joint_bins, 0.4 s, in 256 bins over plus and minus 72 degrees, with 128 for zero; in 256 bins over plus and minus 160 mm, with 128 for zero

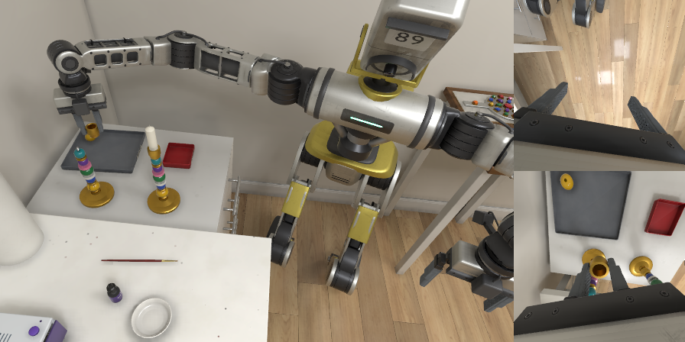R joints 79 93 -68 63 86 -100 -72, 291 -676 197, -1 1 -100, -67 74 1, 31. L joints 104 65 -91 118 101 -97 54, 373 265 218, 0 0 -100, 0 100 0, 110. Torso joints 258. Base. Camera 789 -37 819, -65 -21 -73, -38 92 8

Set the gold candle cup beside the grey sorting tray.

113 130 110 115 146 156 50 47 128 128 128 128 128 128 128 255 128 128 128 128
